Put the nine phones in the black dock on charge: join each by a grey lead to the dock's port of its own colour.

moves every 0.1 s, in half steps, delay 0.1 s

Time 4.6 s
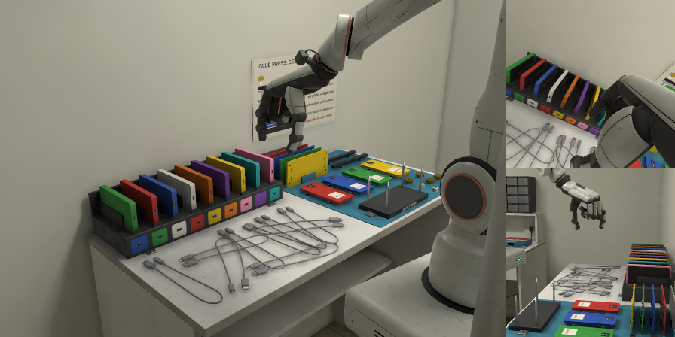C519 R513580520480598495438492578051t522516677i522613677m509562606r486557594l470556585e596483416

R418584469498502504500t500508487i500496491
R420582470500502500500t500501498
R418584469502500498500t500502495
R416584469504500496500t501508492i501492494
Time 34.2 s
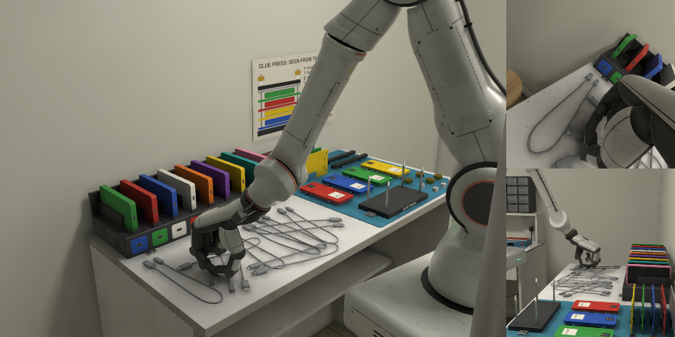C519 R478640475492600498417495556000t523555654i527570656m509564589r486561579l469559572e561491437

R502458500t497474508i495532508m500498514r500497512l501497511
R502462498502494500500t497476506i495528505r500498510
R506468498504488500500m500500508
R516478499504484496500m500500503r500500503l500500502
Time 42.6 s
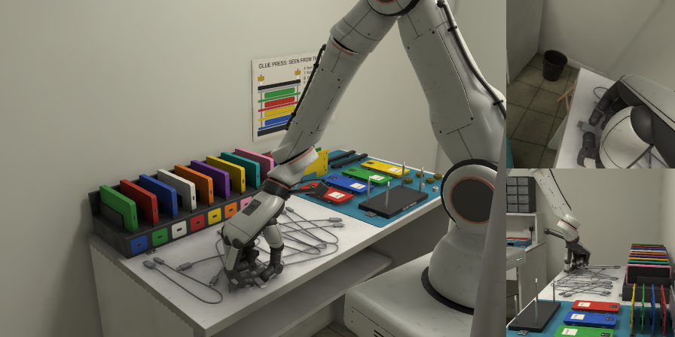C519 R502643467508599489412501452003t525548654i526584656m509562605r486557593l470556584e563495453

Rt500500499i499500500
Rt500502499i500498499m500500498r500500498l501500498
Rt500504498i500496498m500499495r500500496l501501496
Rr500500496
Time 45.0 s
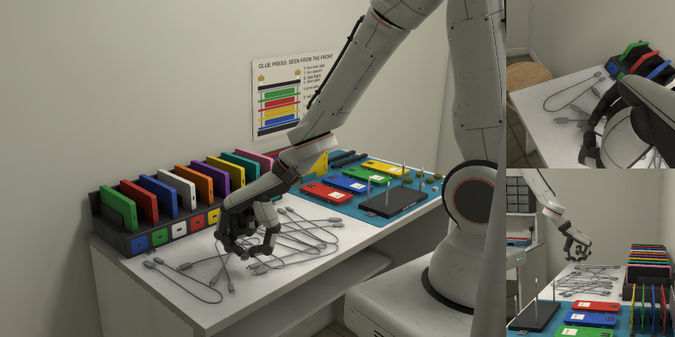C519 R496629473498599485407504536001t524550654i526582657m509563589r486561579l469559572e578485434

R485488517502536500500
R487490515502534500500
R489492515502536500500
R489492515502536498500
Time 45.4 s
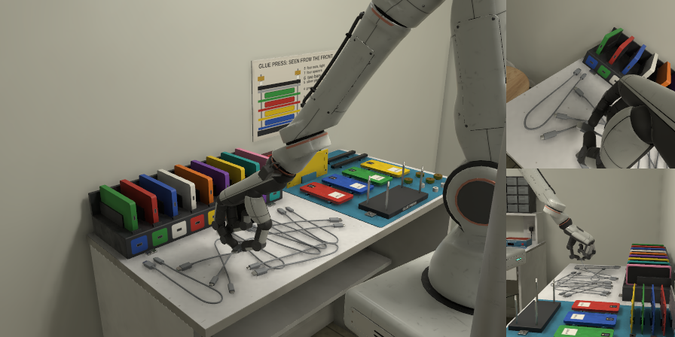C519 R493628477495599486420505560001t524550654i526582657m509563589r486561579l469559572e579485431

R489492515502536498500
R487492517502534500500
R487494517502534500500
R485494517504536500500
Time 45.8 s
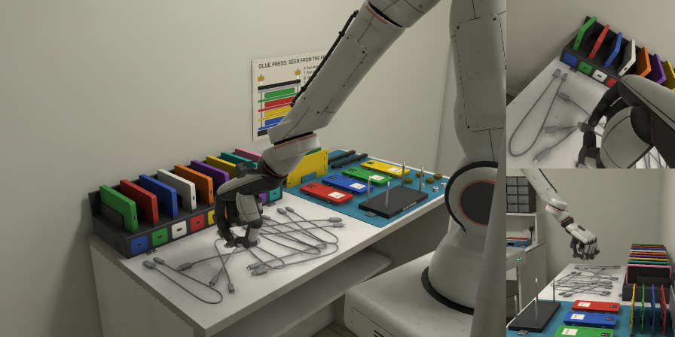C519 R490627481492599488439504579001t524550654i526582657m509563589r486561579l469559572e578485430

R485496517504536500500
R485498517504536502500
R485500517502536502500
R485500517502536500500
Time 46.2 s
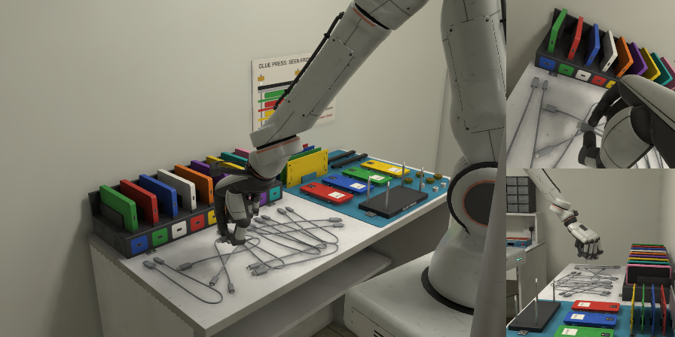C519 R486626484488599493463502593001t524550654i526582657m509563589r486561579l469559572e574486430

R485502517502536500500
R487504515500536500500
R487504513500536500500
R487504513500536500500
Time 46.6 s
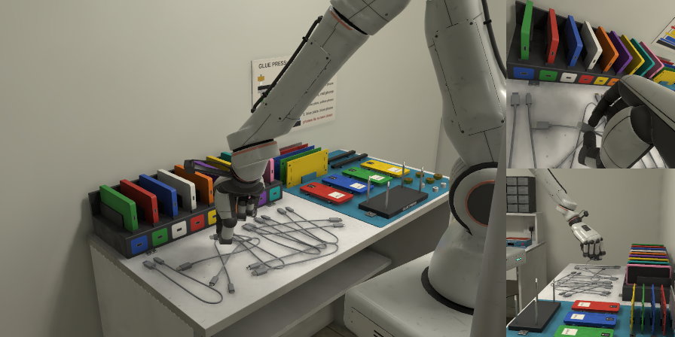C519 R482627488486599496491503600001t524550654i526582657m509563589r486561579l469559572e566488431

R487504513500536500500
R487506513500536500500
R489506513500536500500
R489508511500534500500
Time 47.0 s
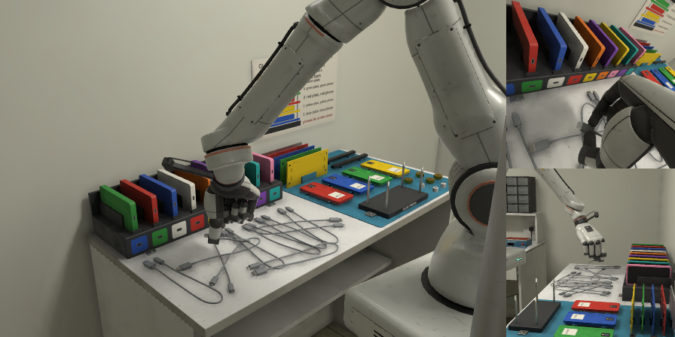C519 R479628491485599500518503598001t524550654i526582657m509563589r486561579l469559572e558491433

R489508511500534500500t502507497i502492495
R489510511500536500500
R491510509500536500500
R493510507500536498500
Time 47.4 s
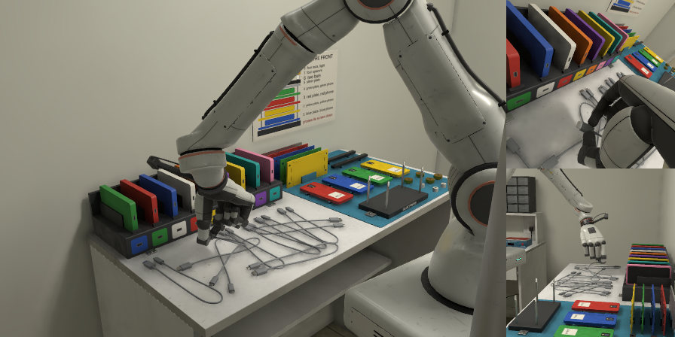C519 R476631494485599504544503590001t525550654i526582656m509563589r486561579l469559572e549496435

R493512507500534500500
R493514507500536500500
R496514506498534500500
R496512502498528500500
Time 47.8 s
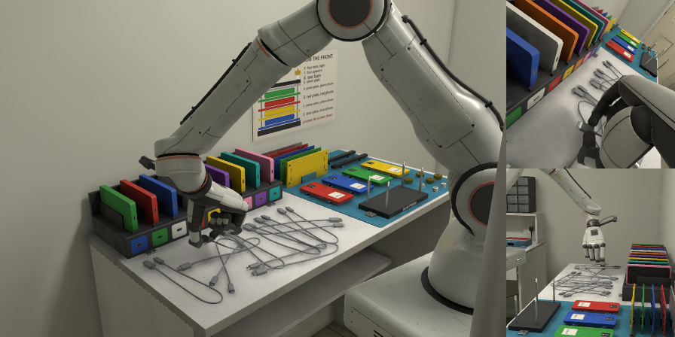C519 R474634496487599507567503574001t525550654i526582656m509563589r486561579l469559572e540503437

R498510502500520500500
R500504500500510500500
hold
hold
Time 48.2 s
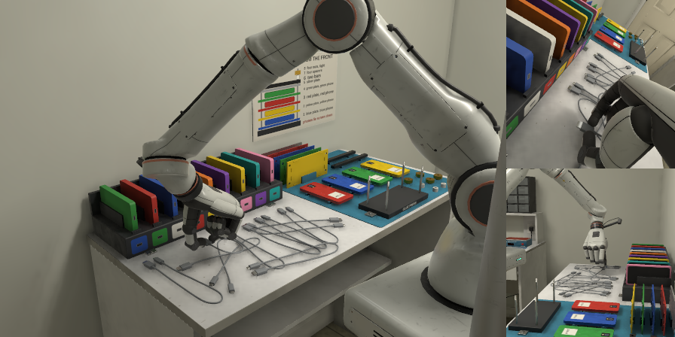C519 R474636496489599508576503565001t525550654i526582656m509563589r486561579l469559572e536507439

R504498500
hold
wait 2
R504498500
hold
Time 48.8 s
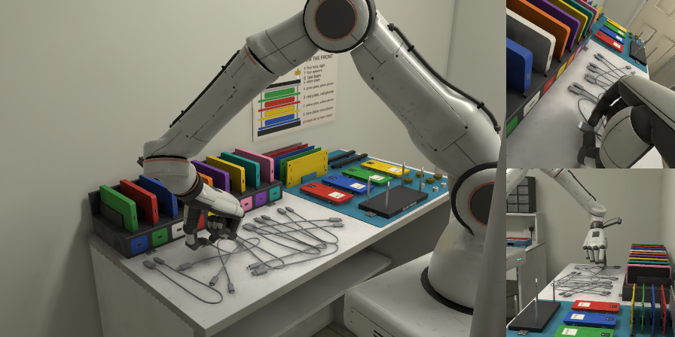C519 R474636496489599508575503566001t525550654i526582656m509563589r486561579l469559572e536507439

hold
R500498502
R489498513t502514494i503486492m500500501r500499501l501499502
R476500528t503524488i504478486m500500502r500499502
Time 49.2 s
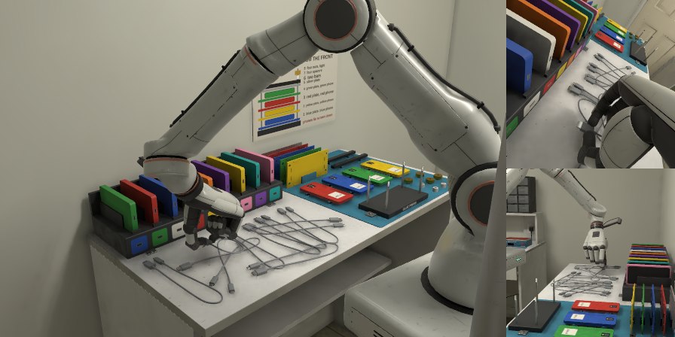C519 R474635496489599508575503566001t525550654i526582656m509563589r486561579l469559572e536507439

R465502537t504528486i505474483m500500501r500500501l501500501
R461504539t503525487i503475484m500500499r500501499l500501499
R465504535502500502500t504528485i505473482
R474504530
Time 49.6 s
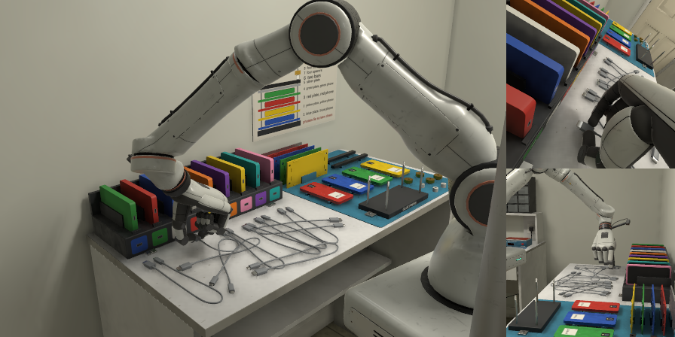C519 R466636504489599508576503565001t525551655i526582657m509563590r486561580l469559573e531513443

R482502521
R489500513502500502500
Rt503526485i505474483m500501499r499500499
Rt502522488i504478486m500501498r499501498l500501499
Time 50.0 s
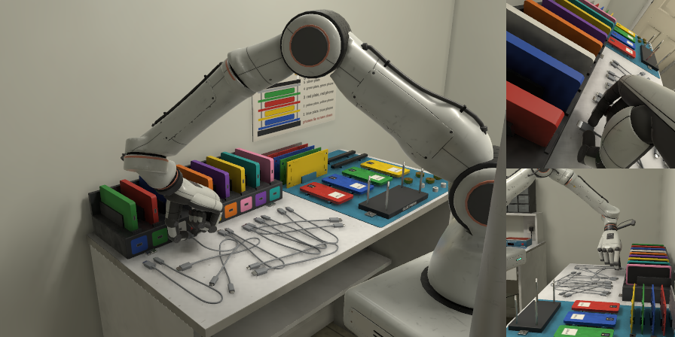C519 R462637509488599509576503565001t526551655i526582657m509563589r486561580l468559572e528517445

Rt502518491i504482489m500501497r499501497l500501498
Rt501514494i502485492r500502497
Rt501512495i497487492r500501499
Rt503512494i493487492m500500501r500500501l501499501
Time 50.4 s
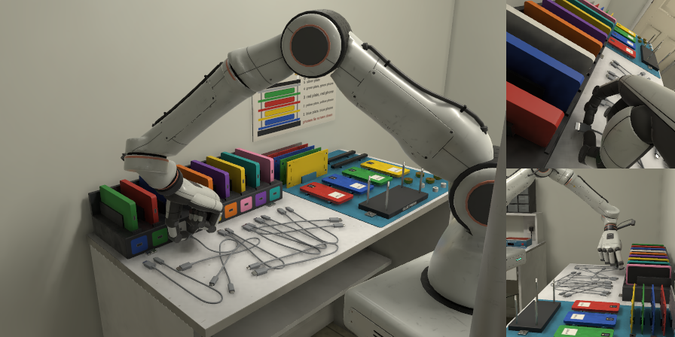C519 R462637509488599509576503565000t524551655i532581657m509565586r485562577l468561570e528517445

hold
Rt504514493i501488493m500500502
hold
R504496500498498506500
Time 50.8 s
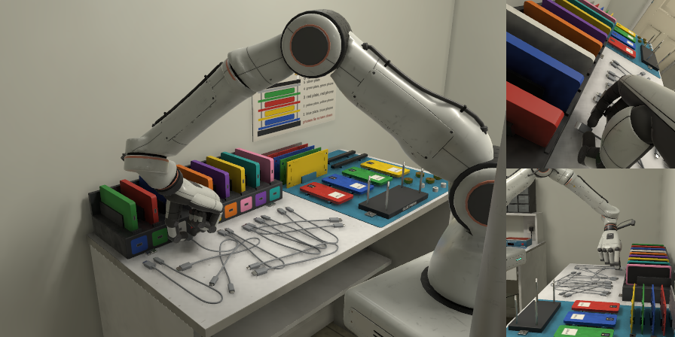C519 R462637509488599509576503565002t525549656i527580656m509565588r486562578l468560571e528517445

R506494500495494516500
R508490501494490522500t502516492i502488494r500500501l501500501
R508488501494490522500t502518490i502486492
R506490500495494516500t503521488i503483490
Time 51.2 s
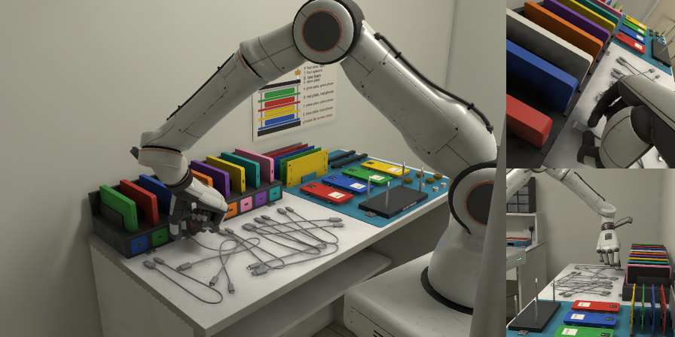C519 R462636509477597505571514569001t526550656i527580656m509565588r486562579l468560572e533512445

R504494498497498508500t503524486i504480488
Rt503523486i504481489r500500499
Rt502519489i503485492m500500498r500501498l500501499
Rt502515492i502489495
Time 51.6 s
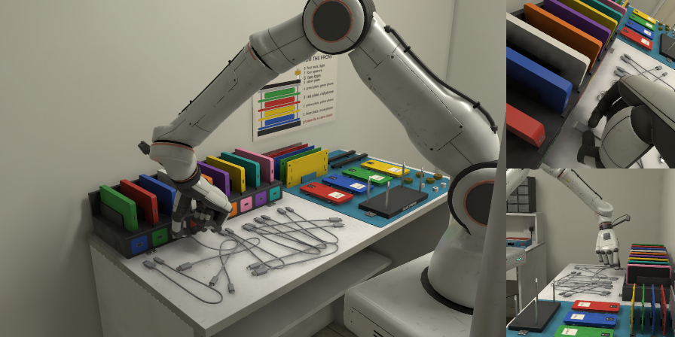C519 R462636508471596503569519570001t526550656i526580656m509565588r486562579l469560572e537508445

R504504496500500496500t501511494i501492496m500500499l500500499
R507512493503502490500t501509495i501493496m500500501r499499500l501499500
R509518489505504484500t501507496i501494497
R509520487505504482500t501506496i501495497
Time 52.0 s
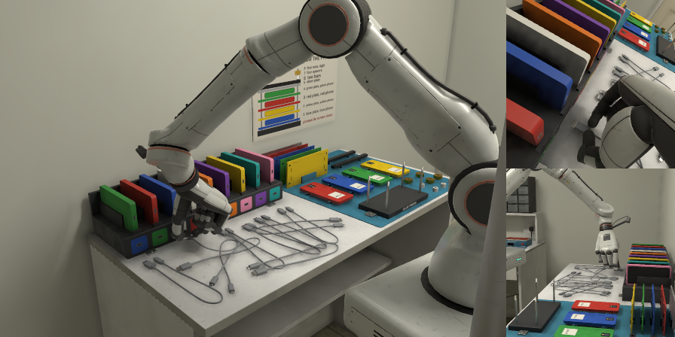C519 R463638507476597504571514569000t526551655i526581657m509565587r485562578l468560571e535510445

R511520487505504484500t500505497m500499501l501500501
R511520487505506484500i501496498
R509514489503504488500t500504498
R504506494t500505498
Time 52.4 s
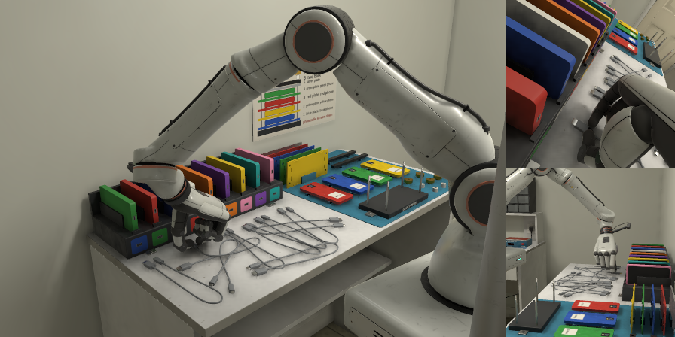C519 R465642505488599509574503567000t526551654i526581656m509564588r485561579l468560572e529515444

Rt500505498i500495498
Rt500504498i500496498
Rt499502499r500500501
Rt499501500i500499500
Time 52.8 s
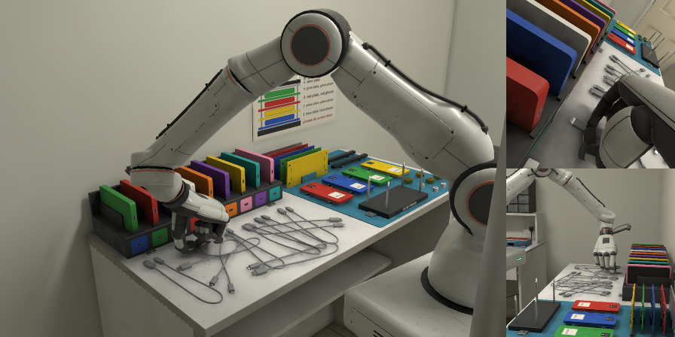C519 R465643505490599509574502567000t526555652i527577654m509564589r485561579l468560572e528517444

Rt499499501i500501501m500500502r500499502l501499502
Rt499494501i499506501m500499507r500498506l500500504
Rt499490502i498511502m499500509r500497510l501497509
Rt499490501i498511501m500499509r500498506l501497509
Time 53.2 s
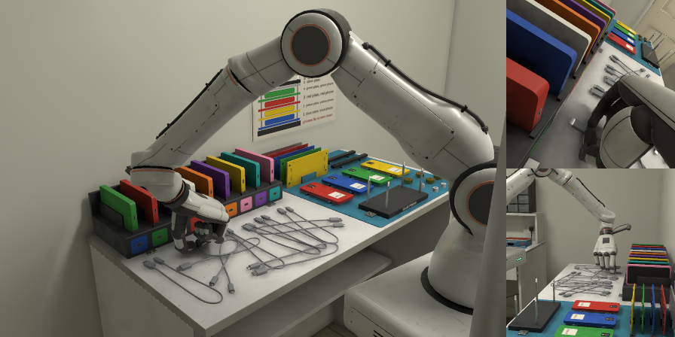C519 R465643505490599509574502567000t525552653i526581655m509563593r485559584l468559575e528517444

Rt500494501r500500503
Rm500500503r500500503l501499504
Rm499500503l501500502
Rm499500503r500500503
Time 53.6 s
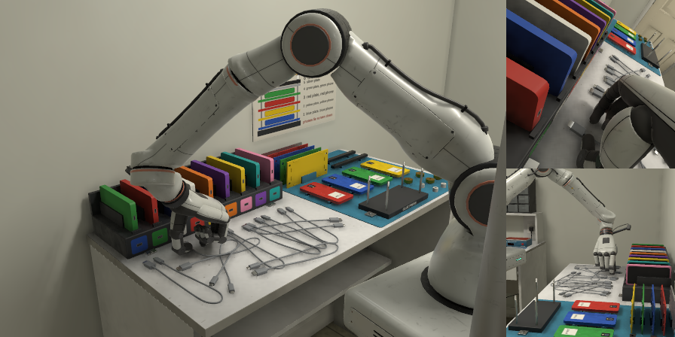C519 R465643505490599509574502567011t524544655i525590656m509562600r486558590l469556584e528517444

R500498502m500500503r500500502
R496500506m500500503r500499502
R493504509502500500500
R493504509m500500502
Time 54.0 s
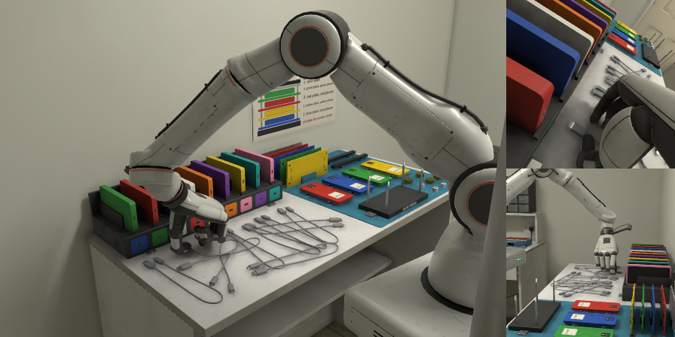C519 R464643506490599509574502567011t524544655i525590656m509562604r486557593l470556584e528517444

R495502508
hold
hold
Rt500499501i500500501
R496500498500508502500
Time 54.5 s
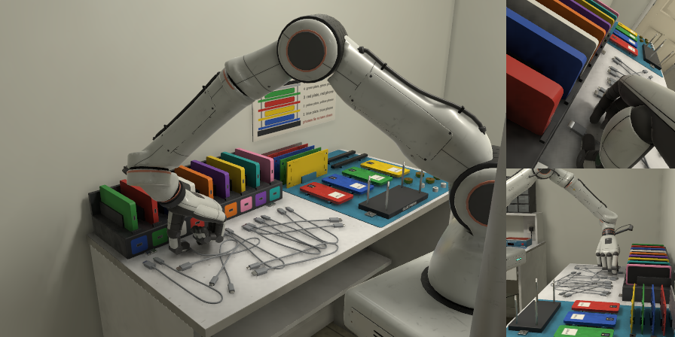C519 R463643507490599509574501567010t524544654i525590656m509562605r486557593l470556584e527519445

R484498495500518502500
R480498498500518500500
R483500509
R491502513i500499500
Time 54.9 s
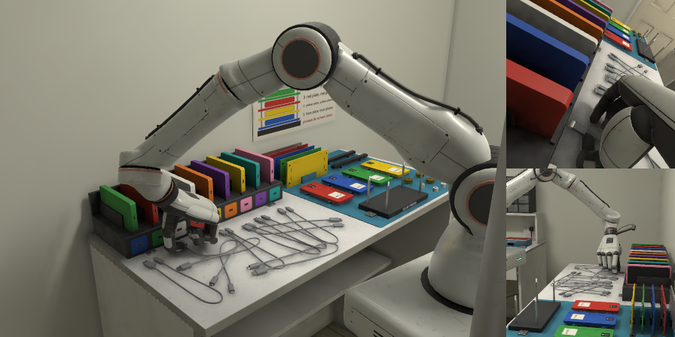C519 R460643507490599511580502560011t524544655i525590657m509562605r486557593l470556584e524523446

R497502508
hold
hold
Rt500503500i500496500
R502502500t500505500i500495500
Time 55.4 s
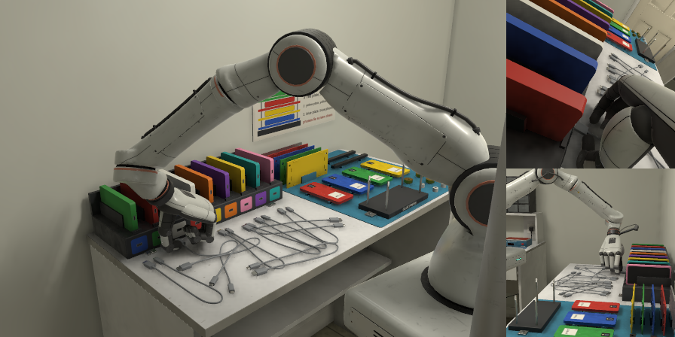C519 R459643508490599511581501559010t524544655i525589657m509562605r486557593l470556584e523525447

R502504500498500502500
R502506498i500495500
Rt500502500
R502504498t500502500i500496501
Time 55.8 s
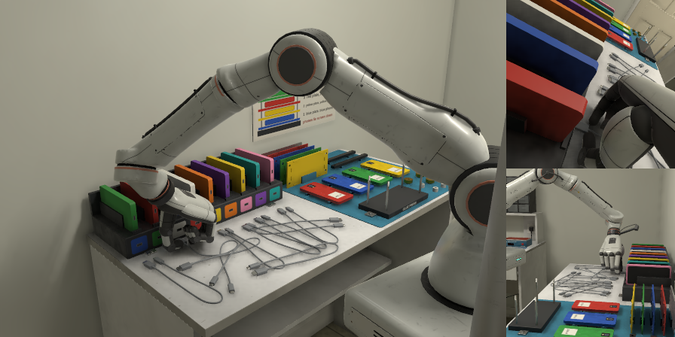C519 R459643509490599510581502559004t524548654i525585656m509562605r486557593l470556584e523525447

Rt500503501i500496501
Rt500499500i500496500
Rt501500500i500499500
Rt501502498i501498498m500500498r500500498l500500499
Rt501505498i501496498m500499495r500500496l501500496
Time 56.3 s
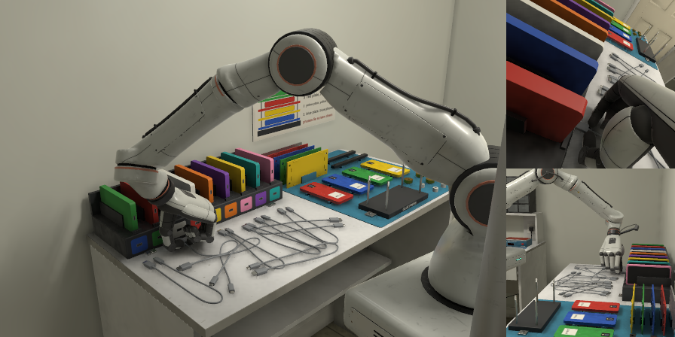C519 R459643509490599510581502559000t524550654i526581656m509562605r486557593l470556584e523525447

Rt501505498r500500496
Rm500500495r500500496l501501496
Rt500503499i500497499m500500498
Rt500501500i500499500m500500501r500500501l500500501
